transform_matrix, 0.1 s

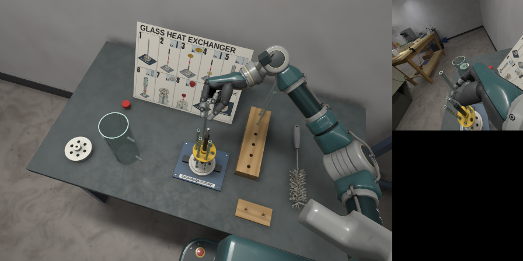R 410 226 318, -84 14 -52, 17 99 -1, 0, tips 15 34 124, 16 54 126, 7 45 62, -10 42 56, -22 42 51. Base. Camera 52 172 918, 45 10 -89, 29 -96 4
matrix: -0.511 0.167 -0.843 0.410 0.096 0.986 0.137 0.226 0.854 -0.011 -0.520 0.318; gripper: 0.000; thumb: 0.015 0.034 0.124; index: 0.016 0.054 0.126; middle: 0.007 0.045 0.062; ring: -0.010 0.042 0.056; little: -0.022 0.042 0.051
base: 0.000 0.000 0.000

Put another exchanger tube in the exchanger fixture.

matrix: -0.511 0.167 -0.843 0.410 0.096 0.986 0.137 0.226 0.854 -0.011 -0.520 0.312; thumb: 0.016 0.048 0.120; index: 0.019 0.042 0.122; ring: -0.010 0.042 0.057; little: -0.021 0.042 0.051
